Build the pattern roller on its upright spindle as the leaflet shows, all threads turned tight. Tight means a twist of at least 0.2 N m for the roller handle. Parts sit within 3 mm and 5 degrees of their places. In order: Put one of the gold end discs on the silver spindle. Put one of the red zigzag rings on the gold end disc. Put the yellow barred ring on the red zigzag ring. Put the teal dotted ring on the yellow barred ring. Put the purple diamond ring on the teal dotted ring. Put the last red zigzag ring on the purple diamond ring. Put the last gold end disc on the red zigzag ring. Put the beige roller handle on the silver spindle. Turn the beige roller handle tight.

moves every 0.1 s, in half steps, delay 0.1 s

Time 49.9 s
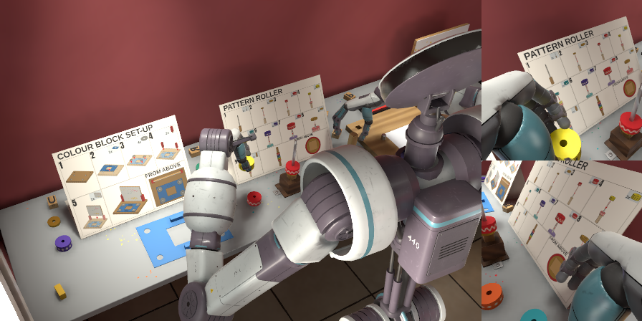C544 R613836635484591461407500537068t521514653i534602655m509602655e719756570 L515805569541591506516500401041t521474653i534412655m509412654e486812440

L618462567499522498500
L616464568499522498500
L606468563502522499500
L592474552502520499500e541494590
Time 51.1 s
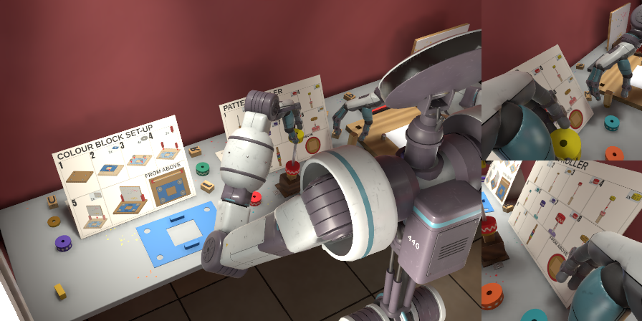C544 R613836635484591461407500537068t521514653i534602655m509602655e719756570 L554797592541591496489501401041t521474653i534412655m509412654e498811478

L499496496504500492500
L499500496504500492500
L499502498
hold
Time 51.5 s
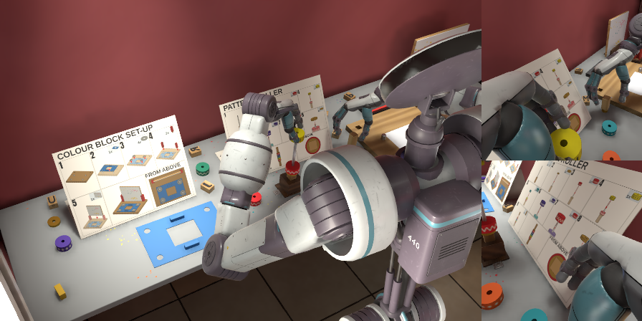C544 R613836635484591461407500537068t521514653i534602655m509602655e719756570 L554796591546589498489504401041t522474653i534412655m509413654e499813476

hold
L500500500
L500504500
L500508500
L500510500
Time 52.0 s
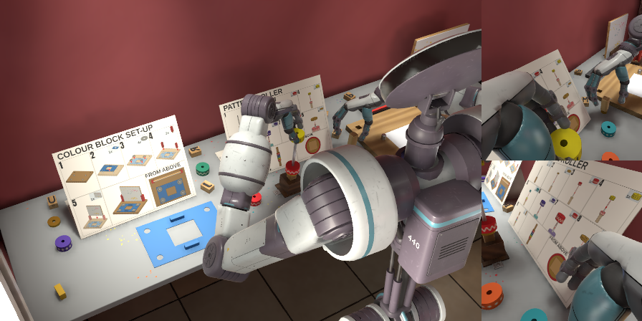C544 R613836635484591461407500537068t521514653i534602655m509602655e719756570 L554796591546589498489504401041t522474653i534412655m509413654e499813475

L500510500
L500510500
L500510500
L500512500
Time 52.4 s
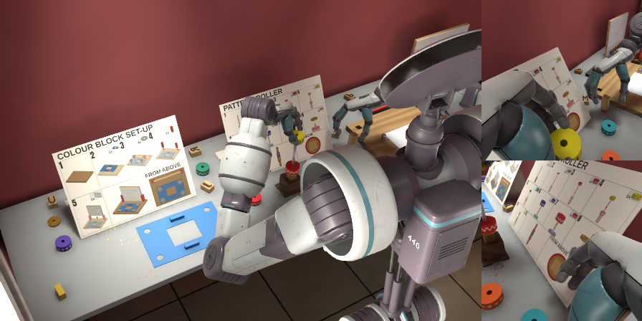C544 R613836635484591461407500537068t521514653i534602655m509602655e719756570 L554798591546589498489504401041t522474653i534412655m509413654e499814474

L500512500
L499512498
L499510498t501482496
L500510500
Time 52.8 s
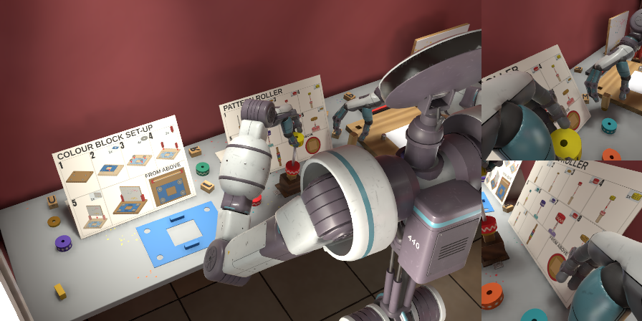C544 R613836635484591461407500537068t521514653i534602655m509602655e719756570 L554801591546589498489504401041t522474653i534412655m509413654e500814473

L501508502
hold
L502502499
hold
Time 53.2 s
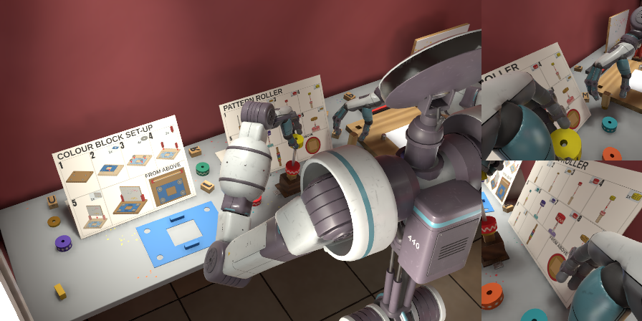C544 R613836635484591461407500537068t521514653i534602655m509602655e719756570 L554802591546589498489504401041t522474653i534412655m509413654e500815472

hold
L500510500
L500524500
L500546500
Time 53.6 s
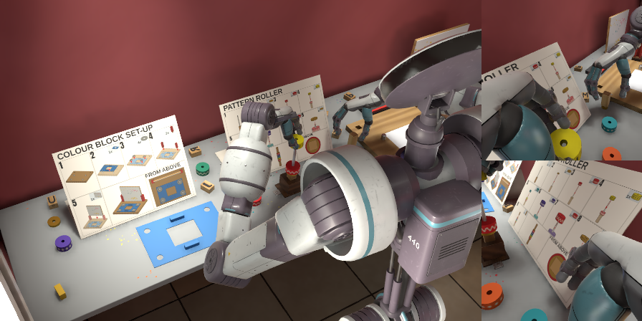C544 R613836635484591461407500537068t521514653i534602655m509602655e719756570 L554803591546589499489504401041t522474653i534412655m509413654e500815471

L500562500
L499574498
L498572501
L498564501
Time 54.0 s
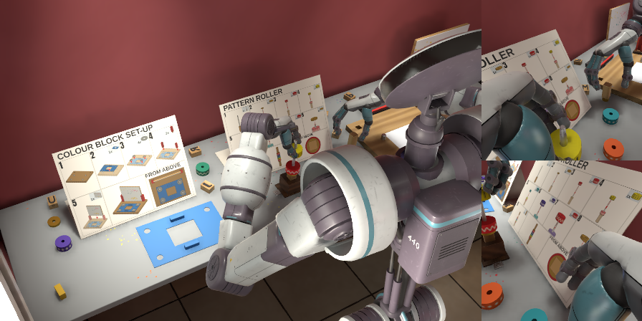C544 R613836635484591461407500537068t521514653i534602655m509602655e719756570 L554813591546589498489504401041t522474653i534412655m509413654e502817466

L500550500
L499538498
L500526500t500486497i499508498m500506498
L500514500t500495499i500503499m500502499
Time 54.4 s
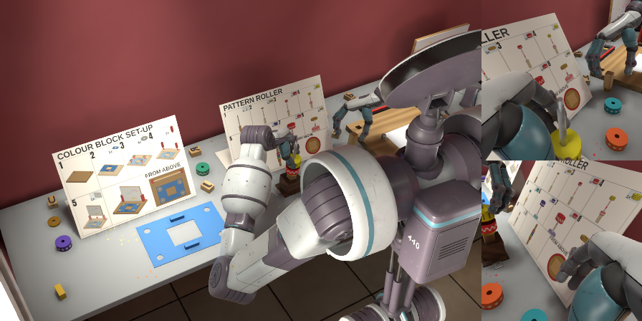C544 R613836635484591461407500537068t521514653i534602655m509602655e719756570 L554826591547588498489504401041t522474653i534412655m509413654e504819462

Lt501500500i500499500m500499500
Lt500501500
Li500499500m500499500
Lt500501500i500499500m500499500
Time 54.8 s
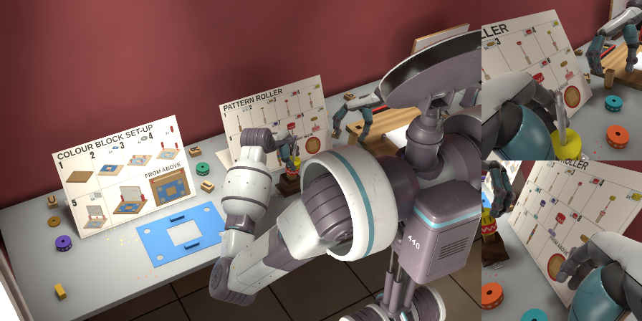C544 R613836635484591461407500537068t521514653i534602655m509602655e719756570 L554827591547588498489504401044t522475653i534410655m509411654e504820461

Lt500503500i500497500m500497500
Lt500506500i499493500m500492500
Lt499508500i499491500m500490500
hold
Lm500497500
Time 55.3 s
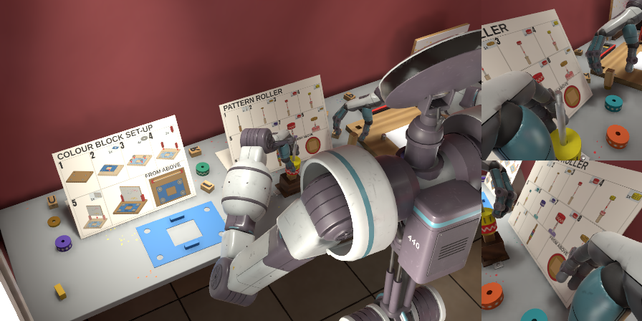C544 R613836635484591461407500537068t521514653i534602655m509602655e719756570 L554828591547588498489504401058t522481653i534403655m509403654e504820461

Lt500501500
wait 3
R497510497500496500500 L490492501t500502500i500498500m500497500
R495522491500490500500 L478482503
R491542484500482500500 L462468506m500498500e483490512
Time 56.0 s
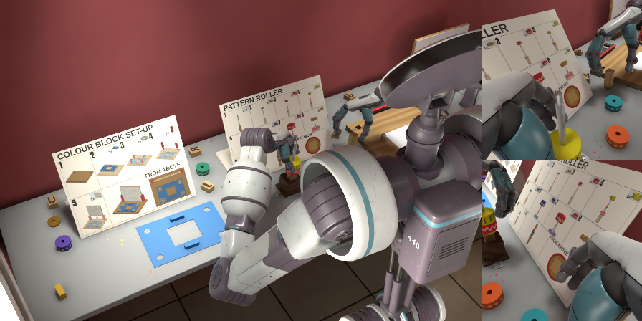C544 R613836635484591461407499536068t521514653i534602655m509602655e719757570 L554827591547588498489504401064t521484653i533400655m509400654e504819461

R487556479500476500500 L451462505
R486560477499480498500e467526508 L435462500500496500500
R489554478499488498500e477520505 L421470489498492501500
R494546481e487518498 L407486473498486501500
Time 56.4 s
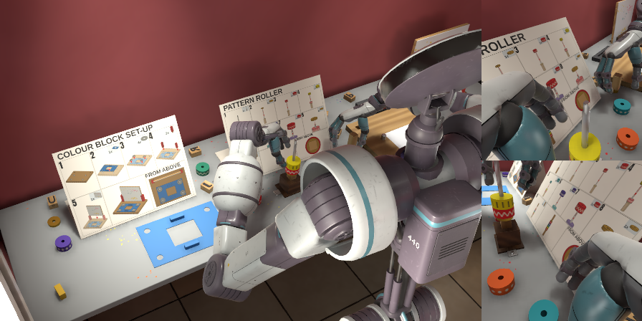C544 R611847630490591459403500522068t521514653i534602655m509602655e713762572 L543820592546589499490504401068t521486653i533398655m509398654e499817462

R497550476500498500500t500502500i500498500m500498500e493522492 L401504458498482501500
R496538482t500505500i500495500m500495500 L396510451498478501500
R495528485t501505500i500498500m500498500 L394508452498478501500
R498518492t500501500i500499500m500499500 L395512454498478501500
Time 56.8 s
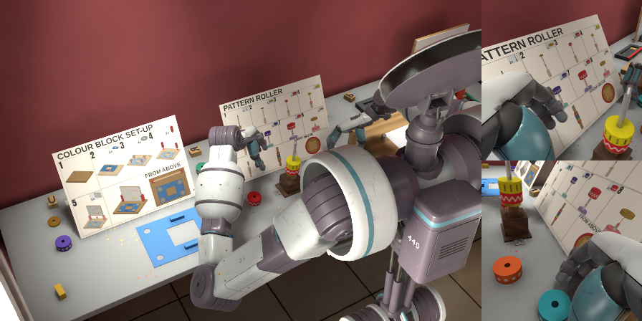C544 R610856626491591459402500520064t521516653i534600655m509600655e710766571 L523819584546589504502503400068t521486653i533398655m509398654e491814451

Rt500502500i500497500m500497500 L395512454498480501500
Rt500504500i500495500m500495500 L395512454496480501500e479488435
Ri500495500m500495500 L394512452496480501500e482488438
Rt500504500i500495500m500495500 L397512453498478501500
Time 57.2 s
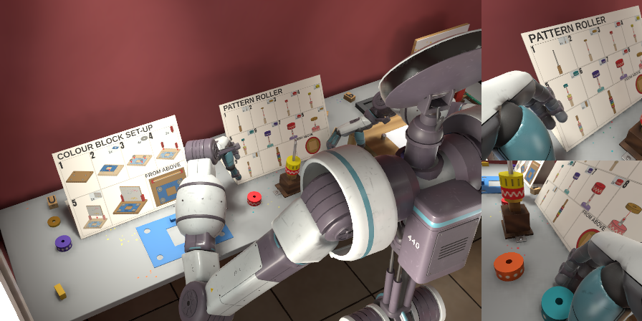C544 R609858625491591459402500520057t521519653i534596655m509596655e710767570 L502821575545589509517502402068t521486653i533398655m509398654e486812436

Rt500504500i500495500m500495500 L395510454498478501500
Ri500495500m500495500 L394510452499478503500
Rt500504500i500495500m500495500 L394510452499478503500
Rt500499500i499500500m500495500 L396512451499476503500
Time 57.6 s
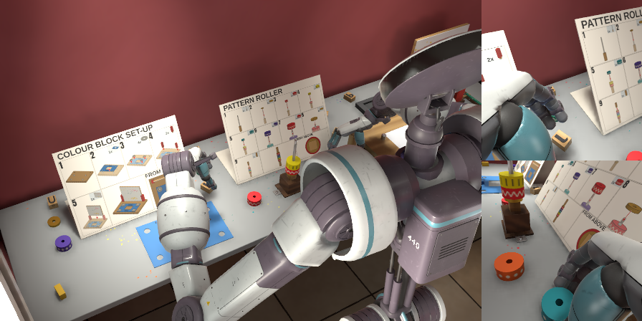C544 R609858625491591459402500520046t521524653i534590655m509590655e710767570 L480823565543589515532501405068t521486653i533398655m509398654e483808424

Ri500501500m500494500 L397512453498476501500e499490458
Rt500506499i500496499m500498499 L397512453498478501500
Rt501514498i500493499m500497498 L397512453499478503500
Rt501520496i499490498m500494497 L397512453499478503500
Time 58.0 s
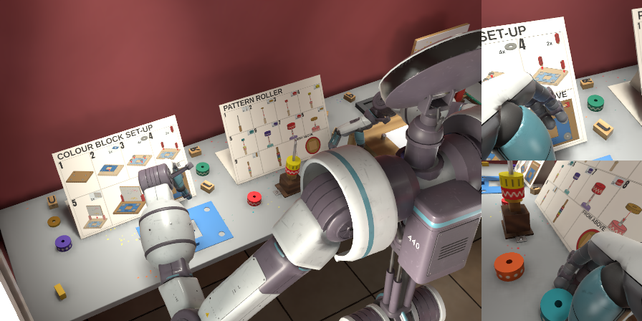C544 R609858625491591459402500520045t521523653i534589655m509586655e710767570 L458825555540589521547500412068t521486653i533398655m509398654e482806415

L397512453501476502500
Rt502518497i499490498m500492498 L396510451501476502500
L396510451499476503500
L397510453499476503500
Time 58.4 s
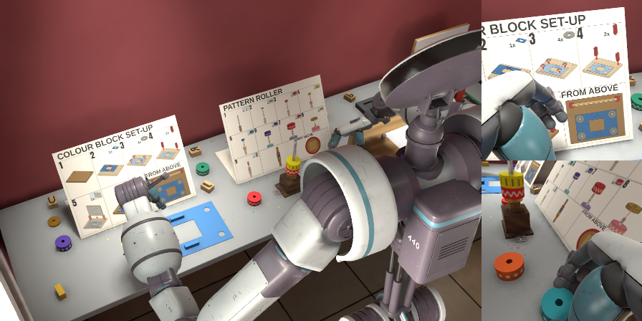C544 R609858625491591459402500520041t521526653i534589655m509586654e710767570 L437828545535589528561501421068t521486653i533398655m509398654e481803408

L398512455499476503500e498496492
L398512455498478501500e497496497
L397510453498478501500
L397508453499478503500
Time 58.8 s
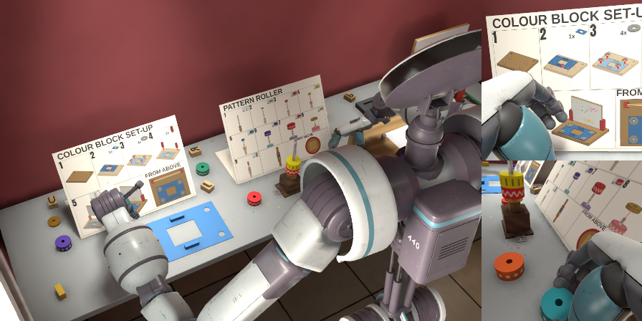C544 R609858625491591459402500520041t521526653i534589655m509586654e710767570 L415830536530590532573500432068t521486653i533398655m509398654e480802406

L397512453499480503500
L398510455499480503500
L398510455499478503500
L398512455499478503500
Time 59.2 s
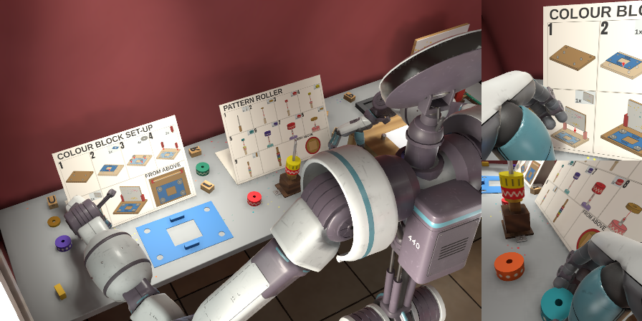C544 R609858625491591459402500520041t521526653i534589655m509586654e710767570 L396831527525590536581500442068t521486653i533398655m509398654e477799406

L398512455499478503500
L403510458499478503500
L412508461499480503500
L436506472499486503500
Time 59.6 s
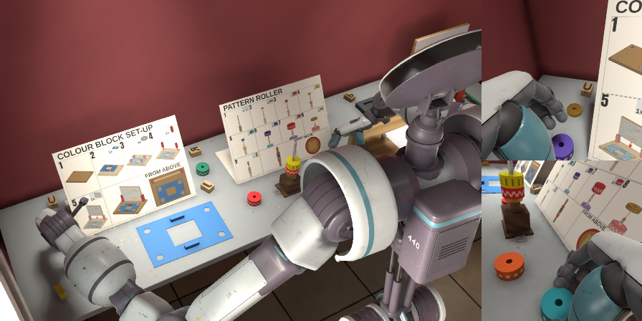C544 R609858625491591459402500520041t521526653i534589655m509586654e710767570 L372834516519590539590500457068t521486653i533398655m509398654e473796409

L461504483499490503500
L483502493
hold
hold
